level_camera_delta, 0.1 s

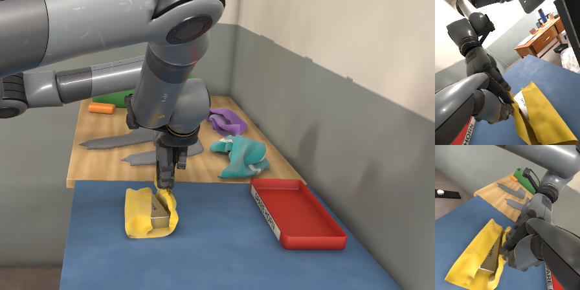R -65 405 996, 0 100 1, -14 -1 99, 0, tips 17 47 121, 24 53 125, 6 48 123, -14 43 56. L -74 414 1069, 5 96 -28, -21 29 94, 0, tips 17 -48 121, 25 -60 127, 6 -39 118, -14 -43 57. Camera 494, 3 30 95, 100 -10 0

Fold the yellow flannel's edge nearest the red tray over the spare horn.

R484489498500500500501t504524487i498480491m500489493r500499501 L488492498t504474485i498525489m500503498r500500500
